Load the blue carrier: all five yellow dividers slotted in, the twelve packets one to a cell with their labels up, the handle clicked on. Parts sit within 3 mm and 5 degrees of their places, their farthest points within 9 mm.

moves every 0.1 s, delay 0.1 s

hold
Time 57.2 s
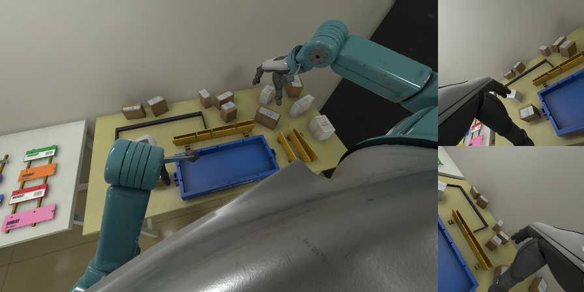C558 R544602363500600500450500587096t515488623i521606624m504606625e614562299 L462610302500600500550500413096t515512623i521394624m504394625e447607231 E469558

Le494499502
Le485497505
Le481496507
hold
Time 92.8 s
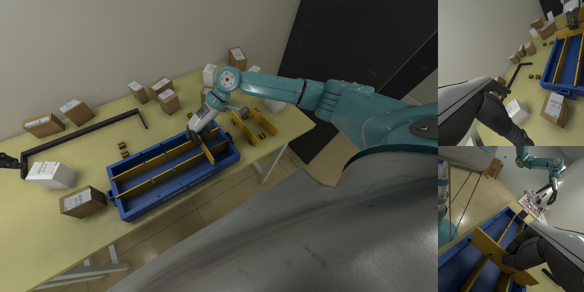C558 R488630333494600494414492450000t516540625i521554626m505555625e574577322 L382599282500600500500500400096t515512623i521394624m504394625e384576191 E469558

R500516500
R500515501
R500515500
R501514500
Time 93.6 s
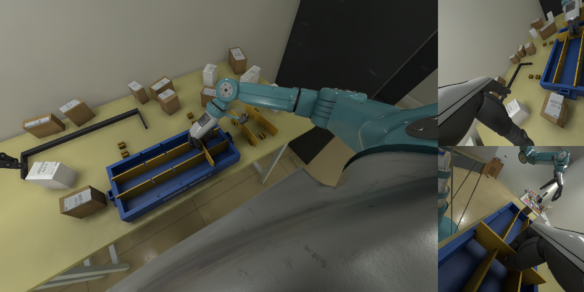C558 R488638333494600494414492450000t516540625i521554626m505554625e572580321 L382599282500600500500500400096t515512623i521394624m504394625e384576191 E469558

hold
R501502500
R500499500
R500499500500499500500
R499499500501498501500
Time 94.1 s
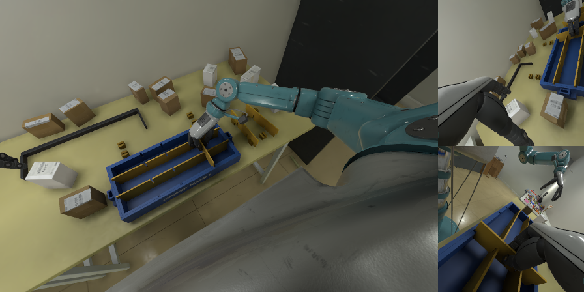C558 R488638333494600494414492450000t516540625i521554626m505555625e573580320 L382599282500600500500500400096t515512623i521394624m504394625e384576191 E469558

hold
hold
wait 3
R500499500
R500498500
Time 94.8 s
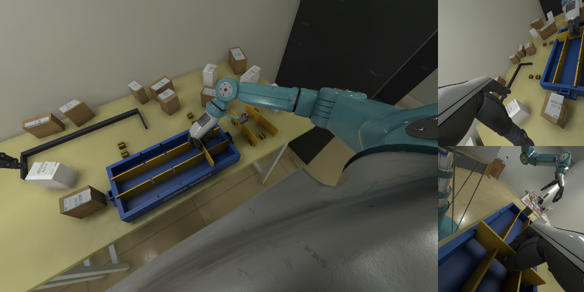C558 R488637333493600495415492449000t517540625i521554626m505554625e573580320 L382599282500600500500500400096t515512623i521394624m504394625e384576191 E469558

R500498500500498500500
R499499500500497500500
hold
hold
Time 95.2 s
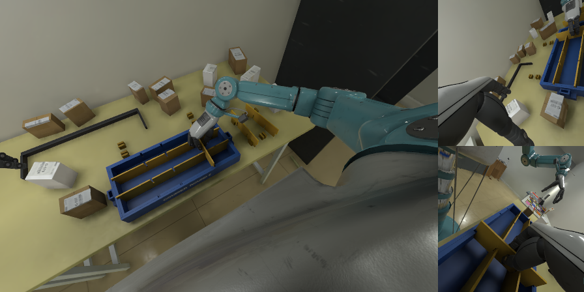C558 R488637333494600494416492446000t517540625i521554626m505554625e572579321 L382599282500600500500500400096t515512623i521394624m504394625e384576191 E469558

R500500500
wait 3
R500500501
hold
hold
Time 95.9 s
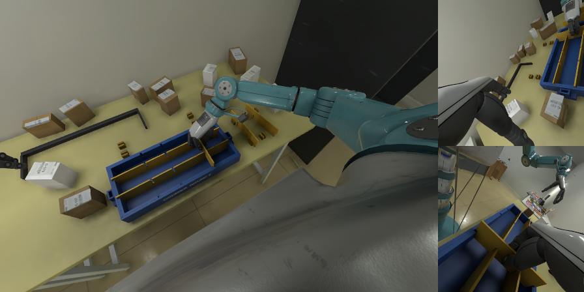C558 R488637333494600494416492446000t517540625i521554626m505554625e572579321 L382599282500600500500500400096t515512623i521394624m504394625e384576191 E469558

hold
hold
hold
R501500500500498500500
R501500500500497500500
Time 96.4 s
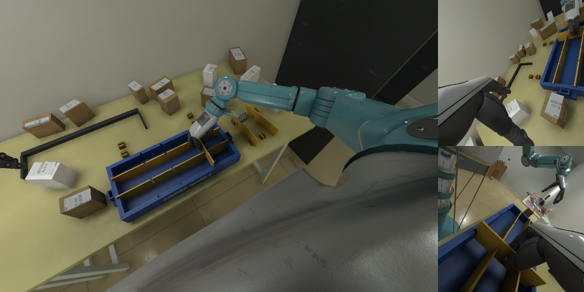C558 R488637333494600494417492445000t517540625i521554626m505554625e572579321 L382599282500600500500500400096t515512623i521394624m504394625e384576191 E469558

hold
hold
hold
hold
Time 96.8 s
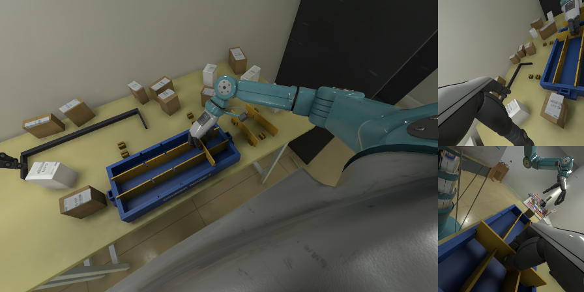C558 R488637333494600494417492444000t517540625i521554626m505554625e571579321 L382599282500600500500500400096t515512623i521394624m504394625e384576191 E469558

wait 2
R499500500
R499501500
hold
R500502499
R500503500
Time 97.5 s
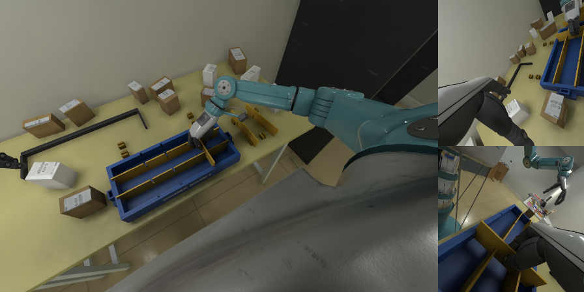C558 R488637333494600494417492444000t517540625i521554626m505554625e571580321 L382599282500600500500500400096t515512623i521394624m504394625e384576191 E469558

R500504500
R500505500
R500500500
hold
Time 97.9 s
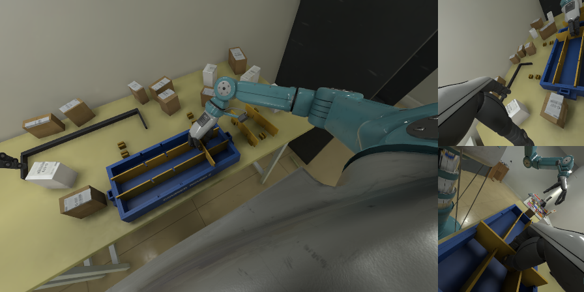C558 R488638333494600494417492444000t517540625i521554626m505554625e571580321 L382599282500600500500500400096t515512623i521394624m504394625e384576191 E469558

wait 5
R500499499
R500500498
R500501499499500499500
R500501500498500499500
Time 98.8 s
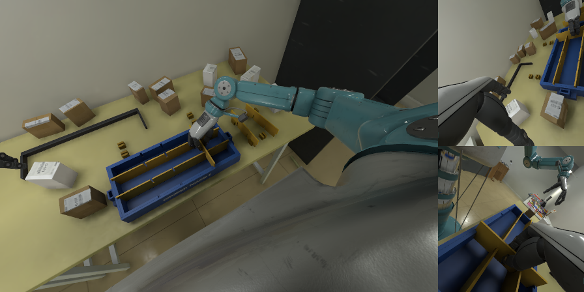C558 R488637333494600494417492444000t517540625i521554626m505554625e571580321 L382599282500600500500500400096t515512623i521394624m504394625e384576191 E469558

R500502500497500499500
R500502500498500499500
R500503500499500499500
R500504500499500499500
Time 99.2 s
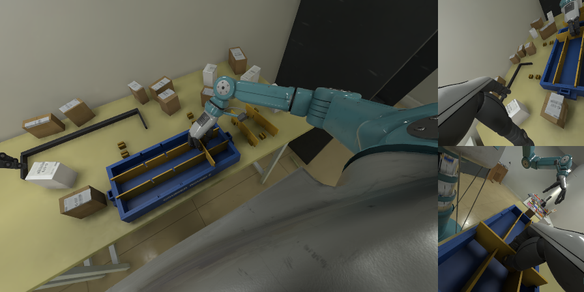C558 R488638333495599491417491445000t516540625i521554626m505554625e570580321 L382599282500600500500500400096t515512623i521394624m504394625e384576191 E469558

R500505500
R500506500
R500507500
R500507500
